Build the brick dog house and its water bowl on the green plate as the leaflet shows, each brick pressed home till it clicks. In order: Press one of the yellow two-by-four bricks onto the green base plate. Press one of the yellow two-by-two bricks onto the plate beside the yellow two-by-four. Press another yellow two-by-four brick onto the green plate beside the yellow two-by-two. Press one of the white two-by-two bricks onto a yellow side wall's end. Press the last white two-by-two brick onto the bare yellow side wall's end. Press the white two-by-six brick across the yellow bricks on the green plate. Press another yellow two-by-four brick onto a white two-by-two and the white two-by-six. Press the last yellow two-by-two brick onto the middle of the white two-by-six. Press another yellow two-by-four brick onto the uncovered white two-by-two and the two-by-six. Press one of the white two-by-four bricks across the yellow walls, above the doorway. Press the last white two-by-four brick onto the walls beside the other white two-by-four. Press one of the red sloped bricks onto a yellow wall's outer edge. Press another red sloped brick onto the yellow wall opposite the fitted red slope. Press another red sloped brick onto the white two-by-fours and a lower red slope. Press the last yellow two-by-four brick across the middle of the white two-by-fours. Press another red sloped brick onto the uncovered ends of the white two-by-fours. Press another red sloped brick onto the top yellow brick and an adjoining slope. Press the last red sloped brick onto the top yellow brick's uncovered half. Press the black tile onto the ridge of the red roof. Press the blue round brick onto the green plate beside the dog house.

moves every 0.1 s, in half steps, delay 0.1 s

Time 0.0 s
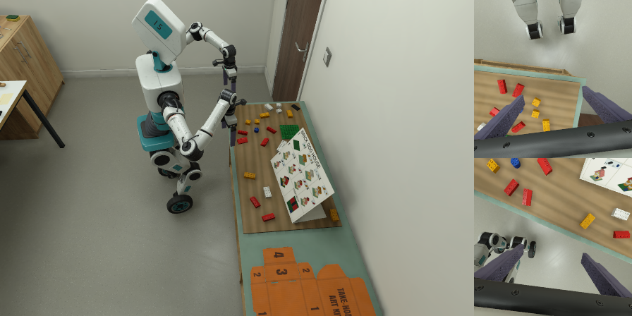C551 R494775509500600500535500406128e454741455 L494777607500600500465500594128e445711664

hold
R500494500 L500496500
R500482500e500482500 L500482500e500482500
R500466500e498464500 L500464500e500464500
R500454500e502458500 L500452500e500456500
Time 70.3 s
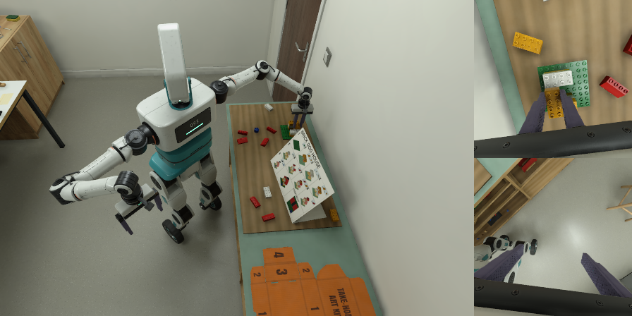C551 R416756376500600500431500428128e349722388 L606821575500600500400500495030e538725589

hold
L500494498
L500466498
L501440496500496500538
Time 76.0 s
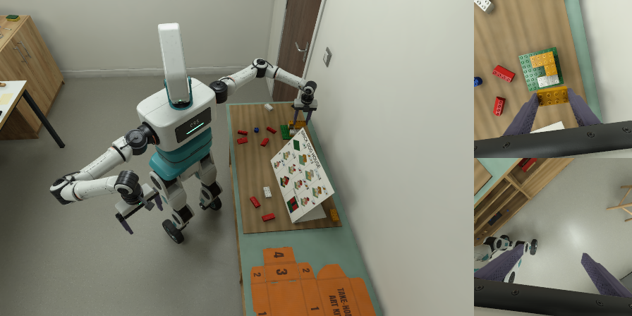C551 R416756376500600500431500428128e349722388 L604802564501600500600499499062e536724591

L494584509500492500500
L500558502
L500530500
L500512500
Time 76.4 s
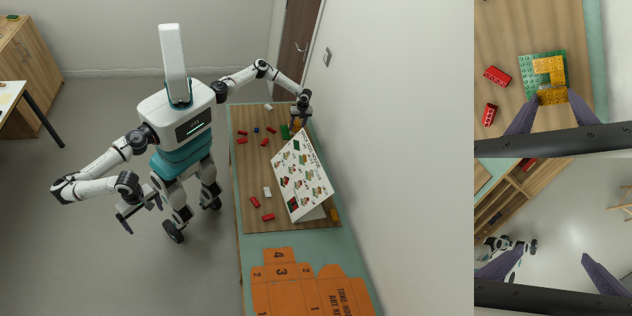C551 R416756376500600500431500428128e349722388 L603817566500600500600500504062e536724591

L500504500
L500502500
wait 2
L500502502
L499506506
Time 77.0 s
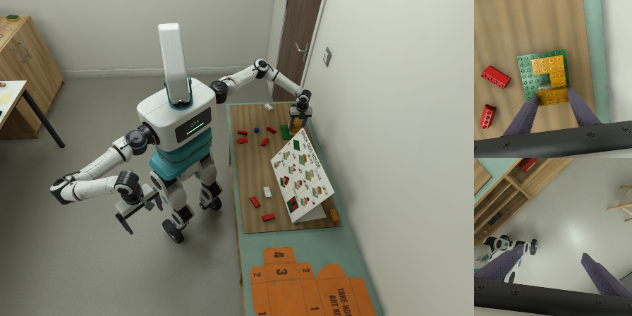C551 R416756376500600500431500428128e349722388 L603819566501600500600499504062e536724590

L501506506
L501504504
L500504500
L498504500
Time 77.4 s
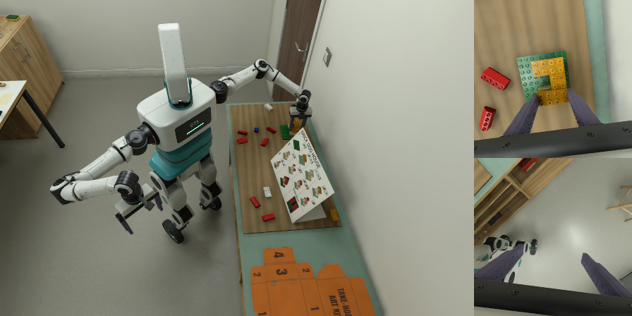C551 R416756376500600500431500428128e349722388 L603820567501600500600499504062e536725590

L498512500
L500520500
L500530500
L500536500
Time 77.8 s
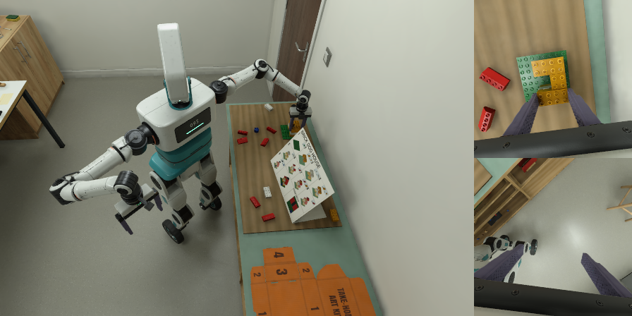C551 R415756376500600500431500428128e349722388 L603820567501600500600499505062e537725590

L498532500
hold
hold
L500518500
L500504500500500502513
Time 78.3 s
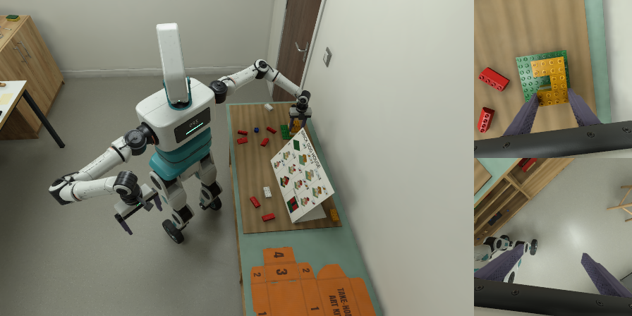C551 R415756376501600500431500428128e349722388 L603821567501600500600499505062e537725590

L500500500
hold
hold
L498496500
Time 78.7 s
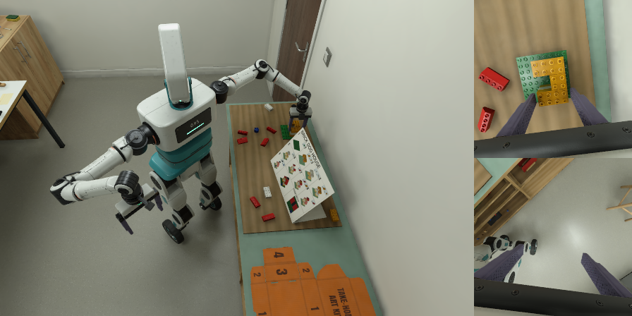C551 R416756376500600500431500428128e349722388 L603821567500600500600500505075e537725590

L498470502
L496444509500500500474
L478442538500492500500
L462458568500484500500
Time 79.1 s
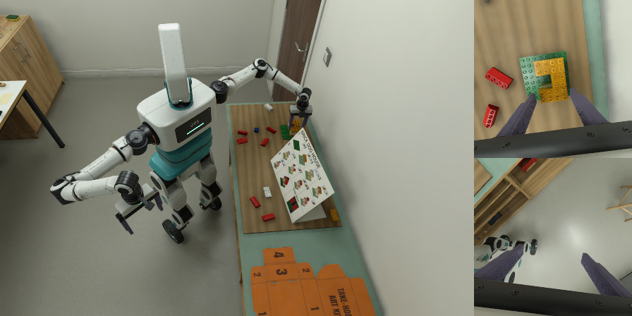C551 R416756376500600500431500428128e349722388 L602814568500600500600500505075e535724592

L449488588500478500500
L446514595500476502500e441494541
L443526599500476502500e444496533
L445526597500476500500e445494530
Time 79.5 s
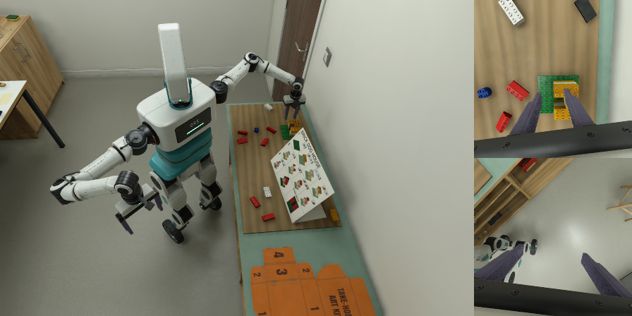C551 R416756376500600500431500428128e349722388 L592810586501600500598500520049e522721602

L443526599502476500500e446496526
L443526597500474500500e453498521
L445528597500474500500e460500516
L445528597500476500500e460506514
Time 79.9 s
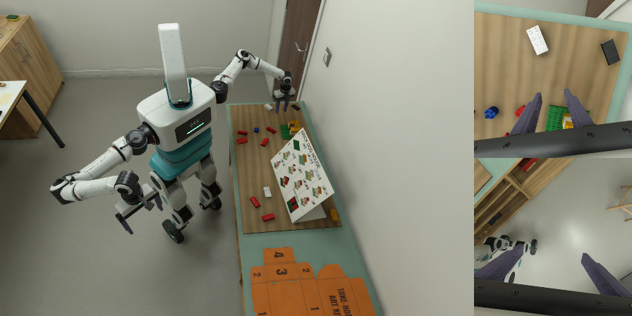C551 R416756376500600500431500428128e349722388 L578817611501600500591500541049e508721609

L446528595500476500500e467512512
L449528590502478500500e476512509
L464528564502484500500e491516502
L481526535500490500500
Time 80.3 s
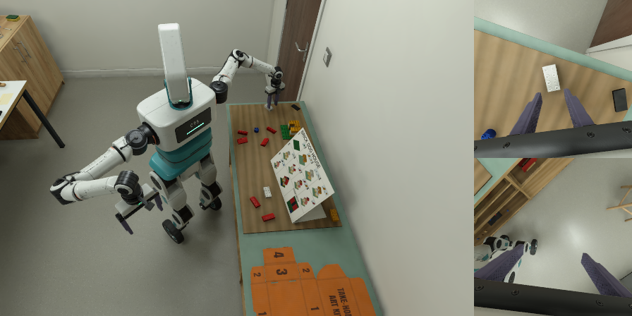C551 R416756376500600500431500428128e349722388 L568823629500600500584500554049e503723610

L493516515
L499506506502500500500
L500500500
hold
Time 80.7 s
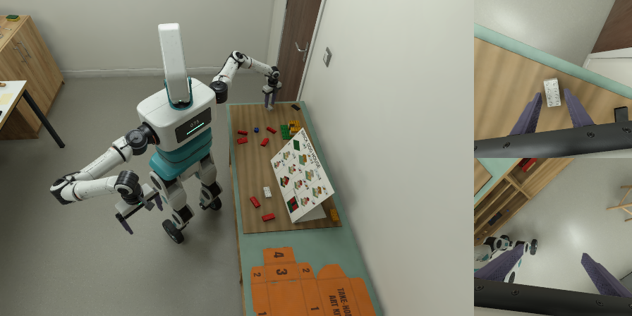C551 R416756376500600500431500428128e349722388 L566826634501600500582500558049e502725610

L500502500
L500512500
L498522500
L498524500
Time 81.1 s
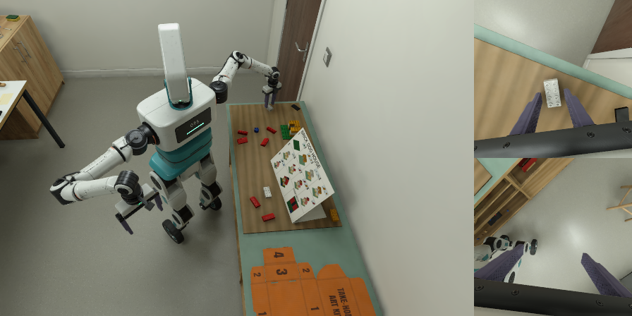C551 R416756376500600500431500428128e349722388 L565828634500600500582500558049e503726610

L500518500500500500460
L500510500500500500460
L500504500500500500460
L500502500
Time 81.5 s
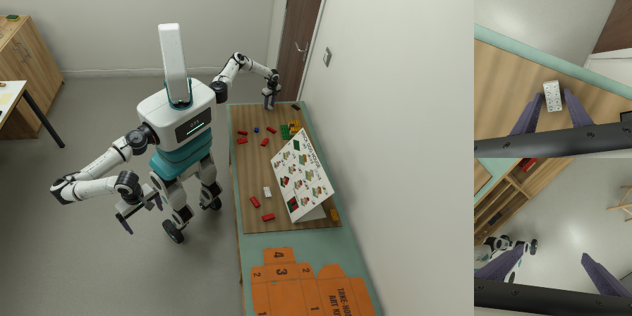C551 R416756376500600500431500428128e349722388 L565832634500600500582500558049e504727610

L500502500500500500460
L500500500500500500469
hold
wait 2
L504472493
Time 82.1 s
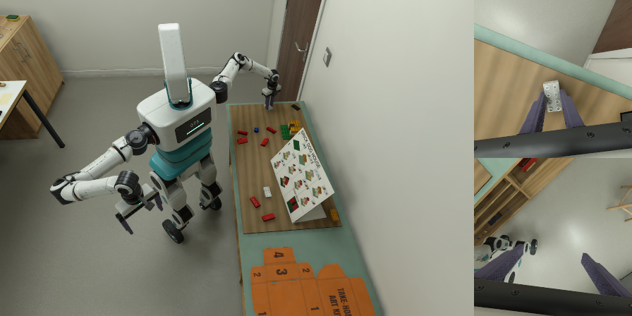C551 R416756376500600500431500428128e349722388 L565832634500600500582500558030e504727610

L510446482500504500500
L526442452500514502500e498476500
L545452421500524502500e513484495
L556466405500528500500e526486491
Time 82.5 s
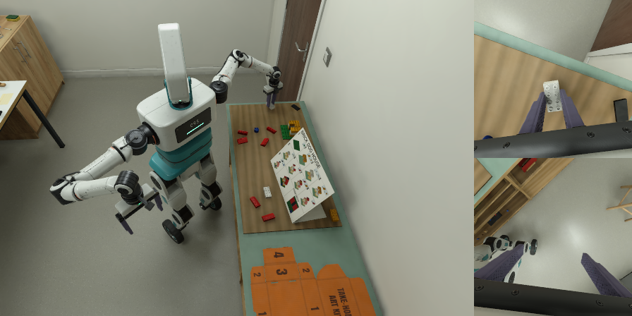C551 R416756376500600500431500428128e349722388 L568823628500600500584500554031e503722610

L557476401500528500500e535492487
L557478401498528500500e542498484
L557478401498528500500e547504481
L557476399500528500500e552504476
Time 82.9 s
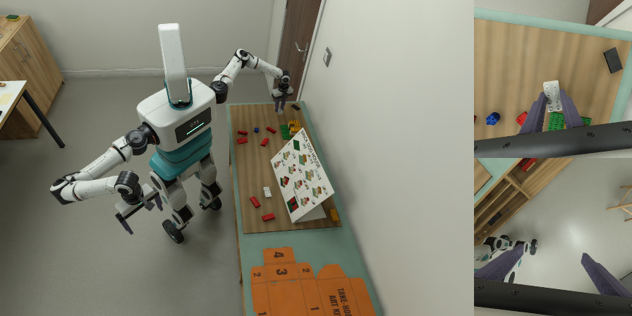C551 R416756376500600500431500428128e349722388 L582815604500600500595500532030e513721606

L557478399500528500500e557504471
L555482401500528500500e558508467
L553486409500526500500
L538500434498516500500
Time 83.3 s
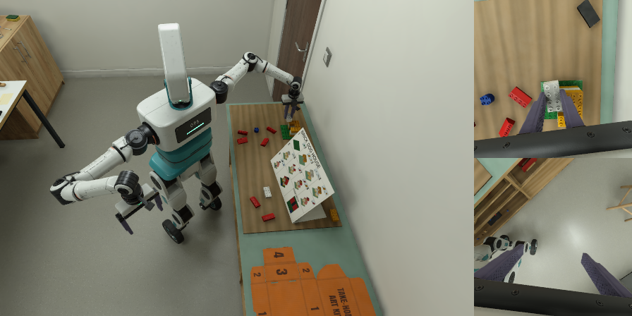C551 R416756376500600500431500428128e349722388 L593811585500600501599500513030e523722601

L519516465498508500500
L509518487
L503512496
hold
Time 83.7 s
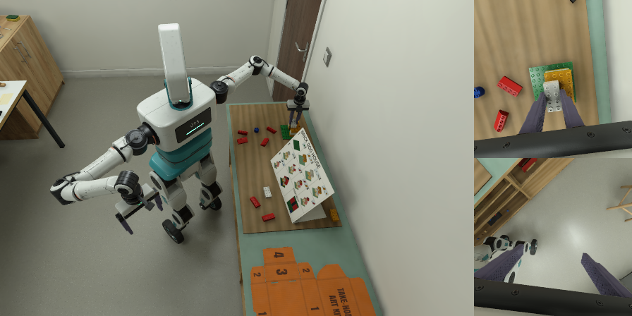C551 R416756376500600500431500428128e350722388 L598813575500600500600500505030e530723596

hold
hold
L500504502
L502508502
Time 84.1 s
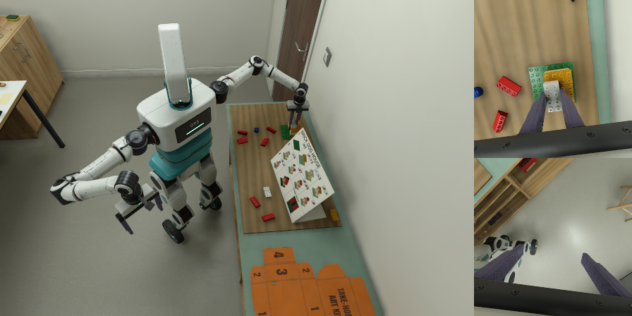C551 R416756376500600500431500428128e350722388 L598814575500600500600500505030e530723596

hold
L502504500
hold
L500504502
L500510502
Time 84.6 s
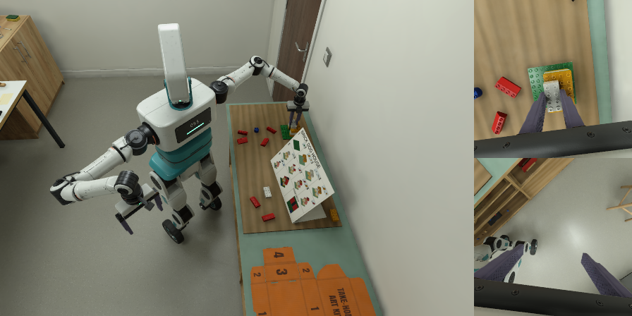C551 R416756376500600500431500428128e350722388 L599815575500600500600500505030e531723596

L500516500
L500520500502500500500
L500522500
hold
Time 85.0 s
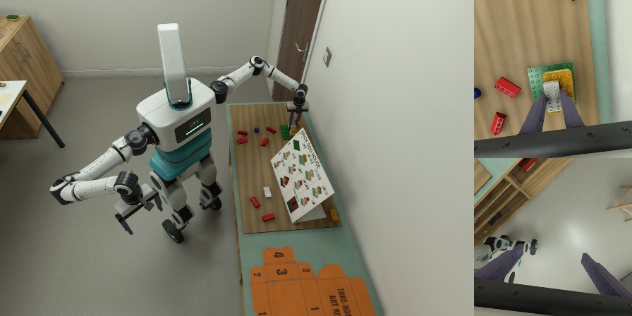C551 R415756376500600500431500428128e349722388 L599816575500600500600500505030e531723595

hold
hold
L500510500
L500502500500500500513
L500500500
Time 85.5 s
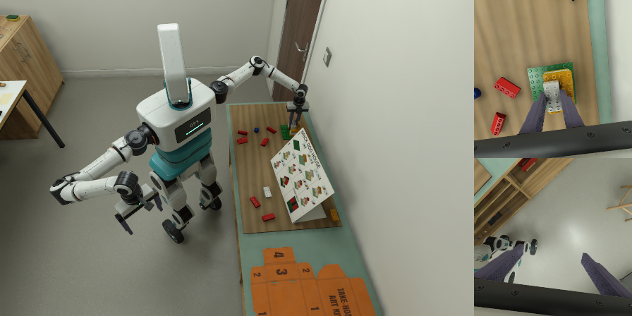C551 R415756376500600500431500428128e349722388 L599816575500600500600500505030e531723595

hold
hold
hold
hold
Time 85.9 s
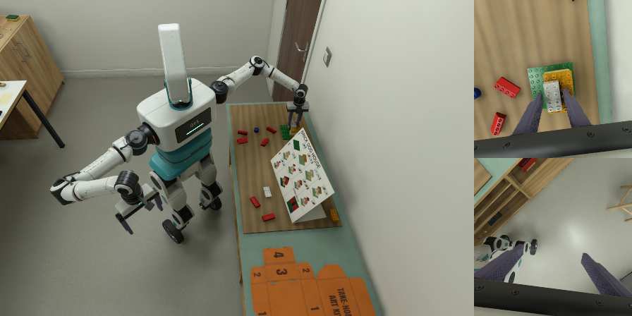C551 R416756376500600500431500428128e350722388 L599816575500600500600500505043e531723596

L500496500
L498470500
L491442494500502500538
L463440472500512500500
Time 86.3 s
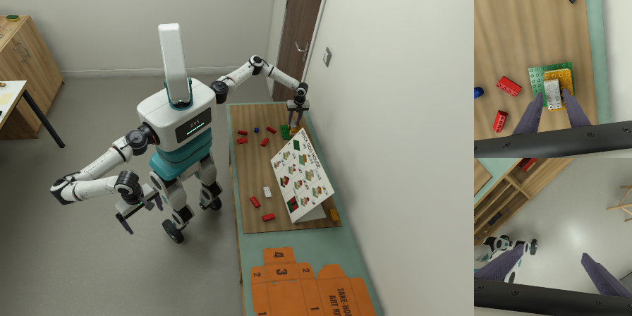C551 R416756376500600500431500428128e350722388 L598811575501600500600499505053e530723596

L433454448500522502500e459498530
L416482434500530502500e460500526
L409506428500534500500e468494518
L405518425500534502500e477496514
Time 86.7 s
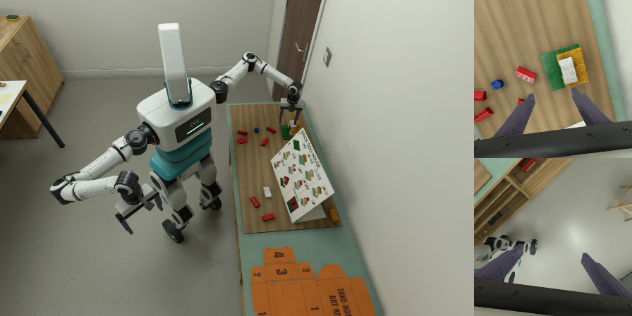C551 R416756376500600500431500428128e349722388 L583803563501600500599499486081e522722602

L403520425500534502500e482498511
L405520425500534502500e491498506
L405520425500534502500
L405520423498536502500
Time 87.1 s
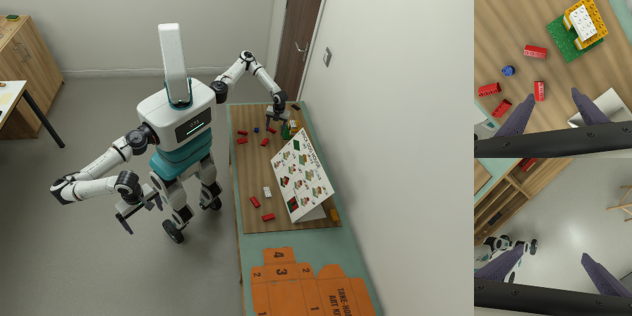C551 R416756376500600500431500428128e349722388 L560808545501600501591499458081e518721604

L410520422498536502500
L424518411500534502500
L443520399500534502500
L471522390500534502500
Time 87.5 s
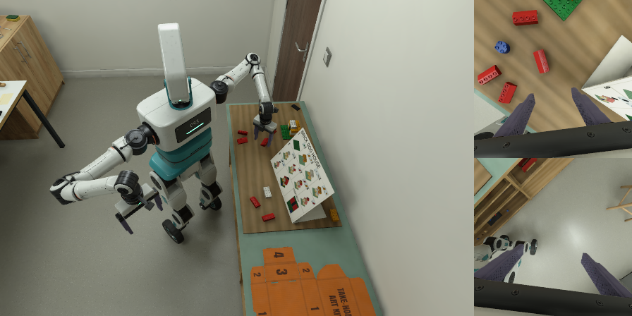C551 R416756376500600500431500428128e349722388 L543812525501600500576499435081e530722596

L495520385500534502500
L510518384500534502500e588528389
L516518383498534502500e573520384
L518518381498534500500
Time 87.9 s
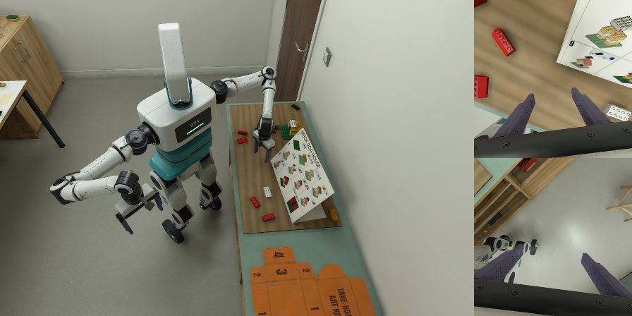C551 R416756376500600500431500428128e349722388 L544817500500600501557501418081e550729571

L518516381498534500500
L516516381498534500500
L516518383498534500500
L517520385498534500500
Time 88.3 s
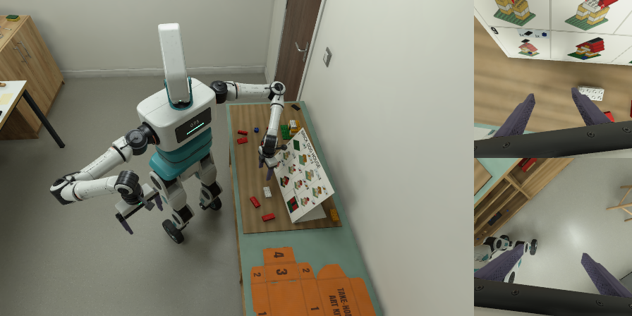C551 R416756376500600500431500428128e349722388 L547820477500600501537501407081e557732551

L516522391498532500500
L512524421498522500500e497510424
L507524456498512500500
L506514483
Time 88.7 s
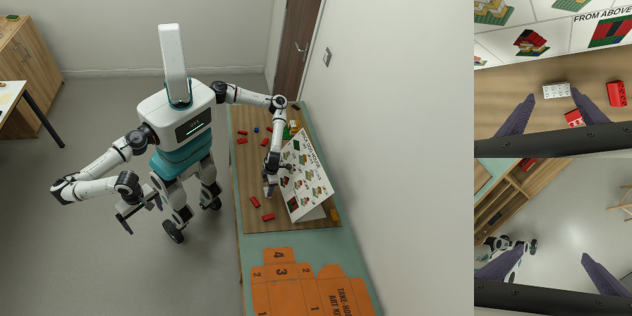C551 R416756376500600500431500428128e350722388 L550826456499600501517501401081e557736527

hold
L502500500498500498500
hold
L500500500
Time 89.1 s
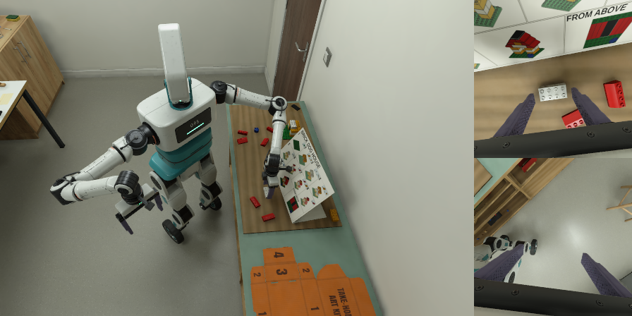C551 R416756376500600500431500428128e350722388 L550826456500600500516500401081e557736527

L500502500
L502512500
L502522500
L502524500
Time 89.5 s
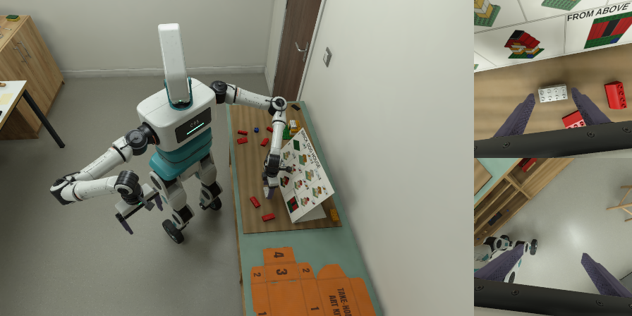C551 R416756376500600500431500428128e350722388 L550828456500600500516500401081e557737527

L502520500500500500460
L500512500500500500460
L500506500500500500460
hold
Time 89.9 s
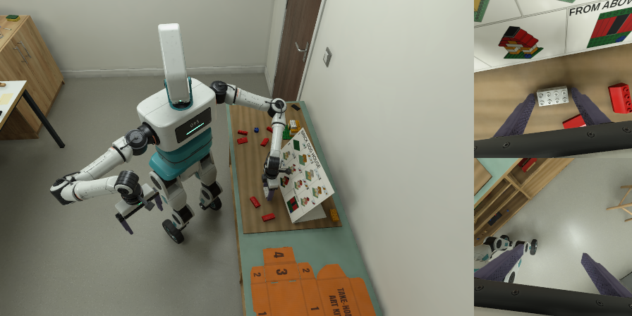C551 R416756376500600500431500428128e350722388 L550832456500600500516500401078e557739526

L500500500500500500460
L500500500500500500490
L500500500500500500490
L500500500500500500490
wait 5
L500470510
L499444524
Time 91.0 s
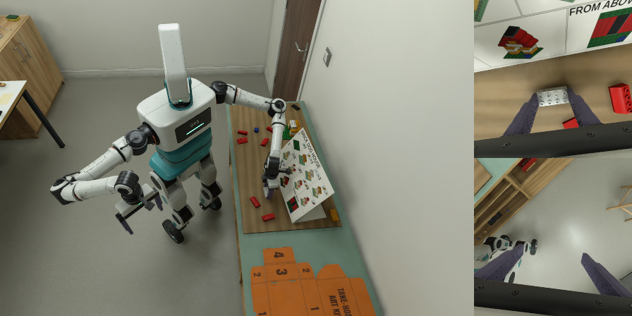C551 R416756376500600500431500428128e349722388 L550831456500600500516500401062e557738527

L500444561500502500500
L498456598
L497464614500502502500
L496468618
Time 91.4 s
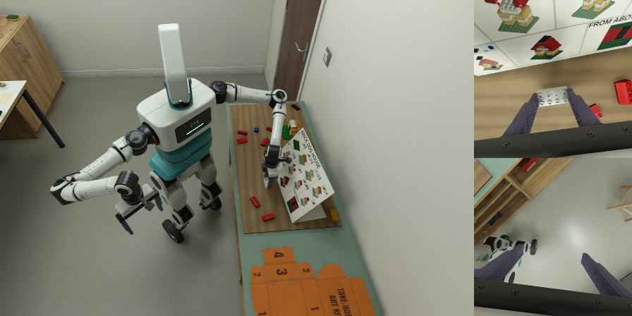C551 R416756376500600500431500428128e349722388 L550820472501600499515499401062e558732548

L498468618502502500500
L498468618502504500500
L496468618
L496468618502502502500
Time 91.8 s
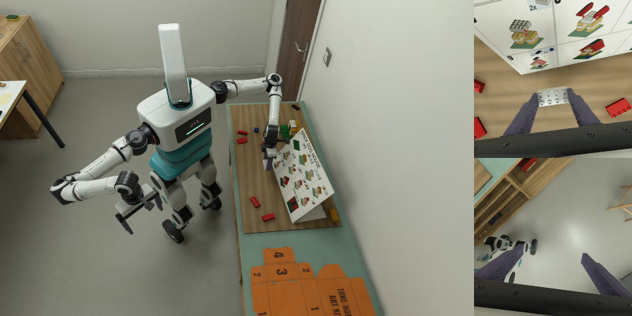C551 R416756376500600500431500428128e349722388 L550813494501600499513499401062e552728568

L498468618
L499468616502502500500
L499468616502504500500
L501470615e394490580
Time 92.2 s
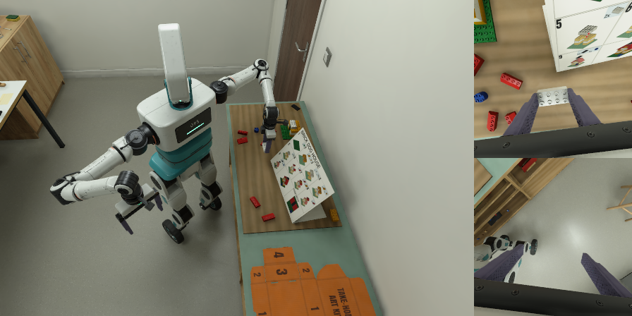C551 R416756376500600500431500428128e349722388 L550806520500600499512499401062e534724593

L519472608502502500500e404498558
L542478594e434500533
L579488565502502500500e489500506
L609496537e539504481
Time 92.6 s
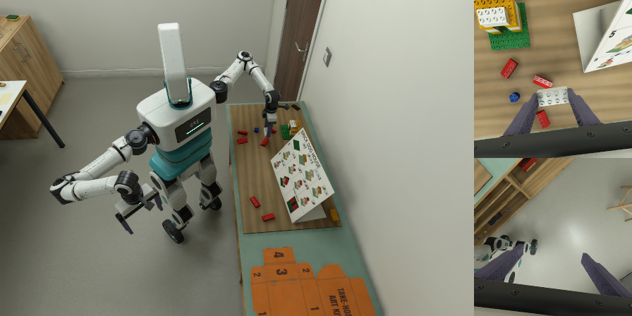C551 R416756376500600500431500428128e349721388 L556800546500600499510499401062e514722606

L621500525502502498500
L622500523502504498500
L620500523
L620500524501502496500
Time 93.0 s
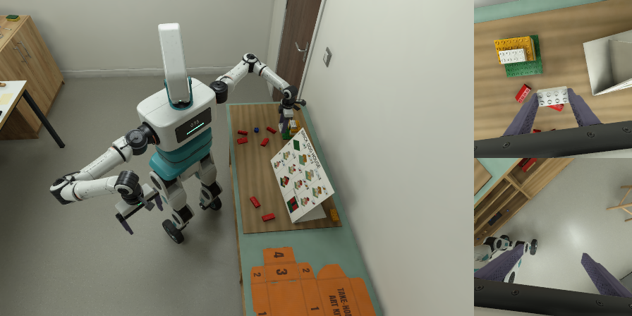C551 R416756376500600500431500428128e349722388 L582799551499600500508500400062e528723598

L608496539501502496500
L592490560
L564484587500502498500
L537488599500504498500
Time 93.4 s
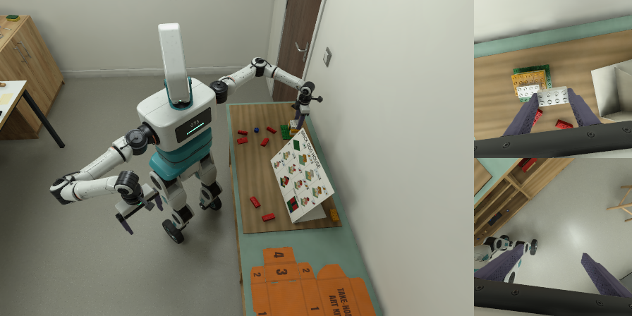C551 R416756376500600500431500428128e349722388 L604798562499600499506499400062e535723592

L518534573
L507582536
L504582511
L502556502
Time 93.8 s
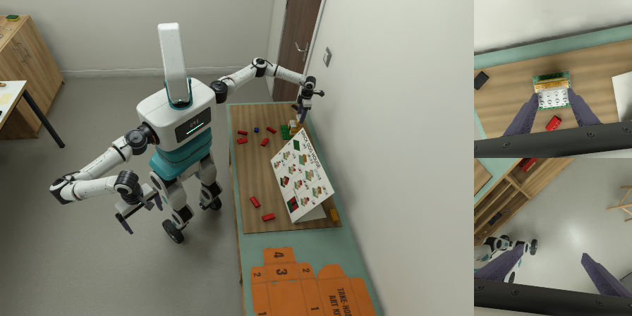C551 R416756376500600500431500428128e349722388 L607805575500600499505499400062e535723591

L500532500
L500516500
hold
hold
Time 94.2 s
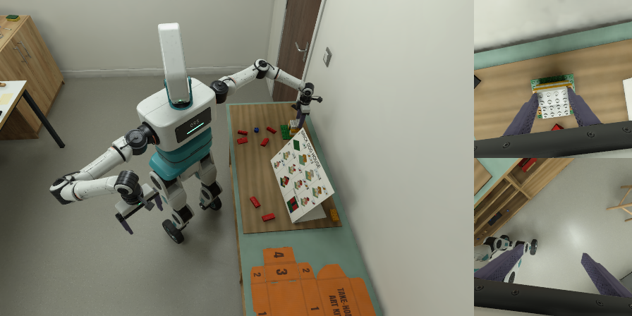C551 R416756376500600500431500428128e349722388 L607814576500600500505500400062e537724590

hold
L496502499
L496506499
L496506499
L498504498
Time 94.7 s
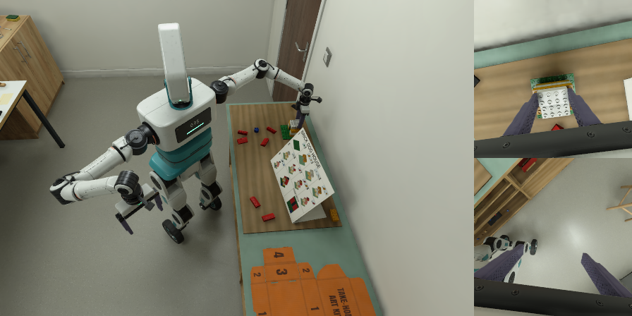C551 R416756376500600500431500428128e349722388 L607815576500600500505500400062e537724590

L498504498
hold
L500512500
L500522500
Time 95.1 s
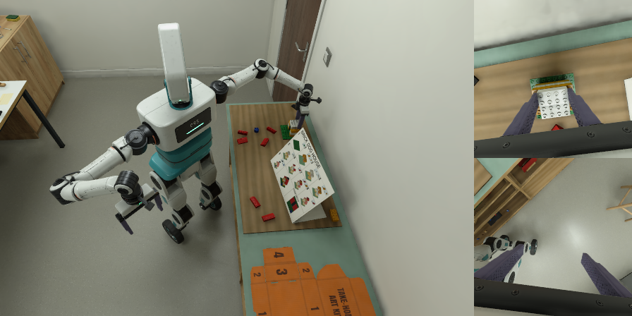C551 R416756376500600500431500428128e349722388 L606815575500600500505500400062e537724590

L500530500
L500536500
L500534500
hold
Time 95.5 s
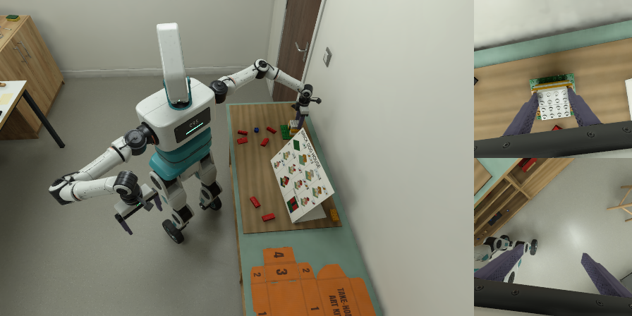C551 R415756376501600500431500428128e349721388 L607816575501600500505500400062e537724589

hold
L500518500
L500504500500500502513
L500502500
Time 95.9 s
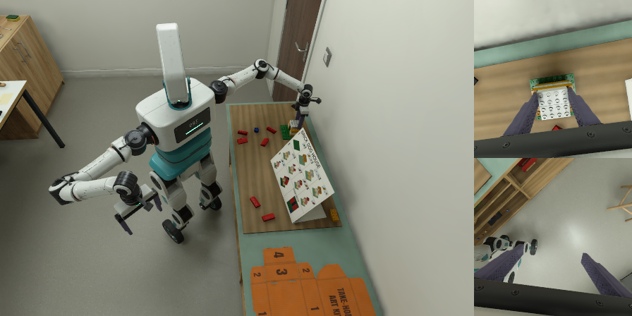C551 R415756376500600500431500428128e349722388 L607816575501600500505500400062e537724590

L498500500
hold
hold
hold
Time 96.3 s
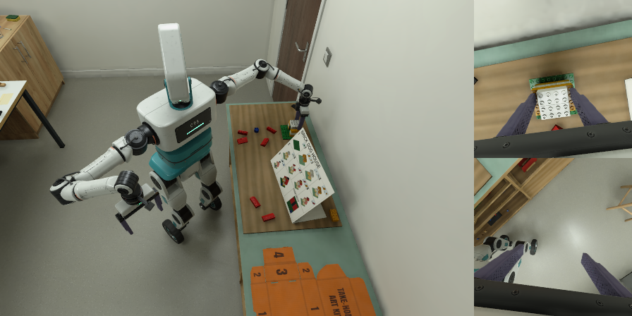C551 R416756376500600500431500428128e349722388 L606816575500600500505500400075e537724590

L500496500
L500472500
L493448496500502500506
L463448482500508500500e465494534
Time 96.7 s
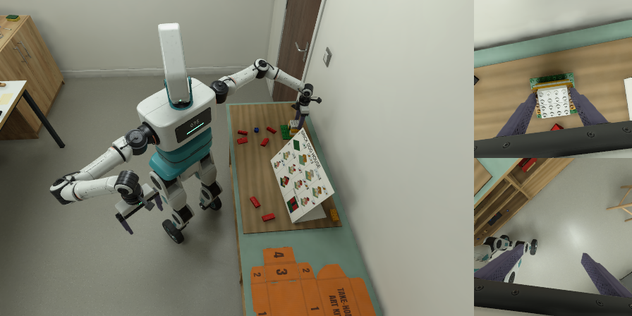C551 R416756376500600500431500428128e349722388 L606812575500600500505500400075e535723592

Re500498500 L432466466500516500500e448498544
L413498458500524500500e444498542
L405526454500528500500e452496533
L403540456500528502500e460496526
